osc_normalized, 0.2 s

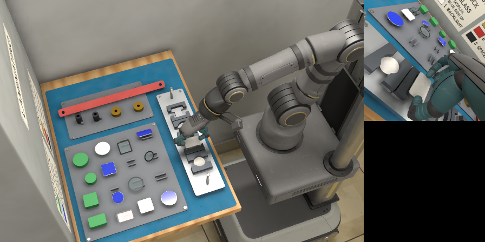R 367 24 854, 0 0 -100, 100 0 0, 24, tips 13 14 91, 13 65 91, 5 38 54. Base. Camera 614 655 1980, -18 -52 -83, -94 33 0

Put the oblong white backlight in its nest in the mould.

[-0.005, 0.003, -0.012, 0.000, 0.000, 0.000, 0.77, 0.000, 0.000, 0.000, 0.000, 0.000, 0.000, 0.000, 0.000, 0.000, 0.000, 0.000, 0.000]
